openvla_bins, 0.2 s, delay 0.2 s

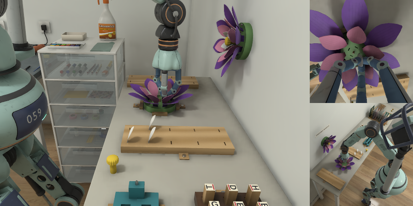R 36 -30 760, -2 90 44, 73 32 -61, 2, tips 0 -9 147, 8 5 146, -7 4 147. Base. Camera 365, 3 -90 -44

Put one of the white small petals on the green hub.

128 128 128 128 128 128 24 128 124 128 131 129 128 124 130 128 128 128 128
